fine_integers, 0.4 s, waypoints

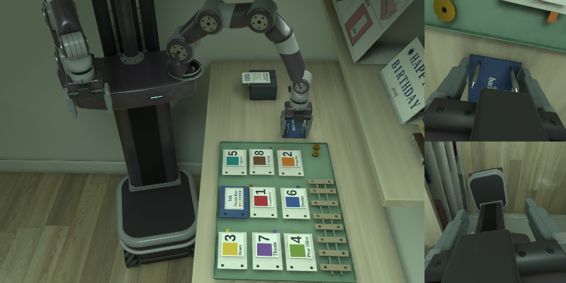R 327 -122 308, 0 0 -100, 0 -100 0, 94. L 243 568 29, 0 0 -100, -23 -97 0, 81. Base. Camera 1386 78 1122, -72 11 -69, 17 98 -3
32718,-12237,30834,31399,3,-24,9400,24308,56753,2868,31180,-3575,-68,8096,0,0,0

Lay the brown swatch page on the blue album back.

32712,-12292,30839,31400,2,-23,9400,24253,56697,4415,31172,-3549,-71,8096,19,-15,-1
